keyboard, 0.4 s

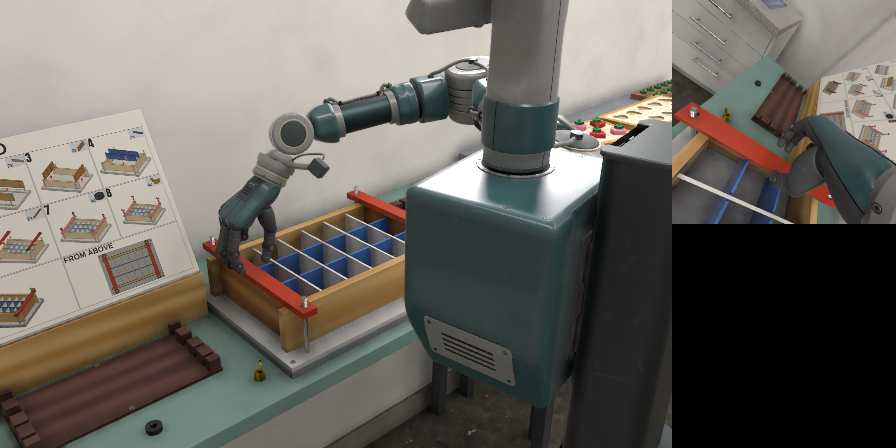R -157 549 1013, 0 100 1, -79 1 -61, 36, tips 15 21 124, 24 72 125, 6 72 125, -10 40 66, -22 40 59. Base. Camera 660, -1 43 90, 100 3 0

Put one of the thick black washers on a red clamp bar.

> d1 r5 index 0 2 0
